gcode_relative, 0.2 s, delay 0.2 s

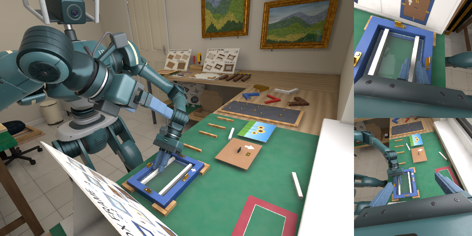R 548 -105 342, 3 74 -67, 100 2 7, 110. L 419 8 36, -2 -69 -73, -100 1 1, 18. Base. Camera 857 -357 496, -60 68 -42, 77 63 -9

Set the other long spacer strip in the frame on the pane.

T2 G91 G1 X11.5 Y0.4 Z8.3 A0.0 B0.0 C0.0 S27.7
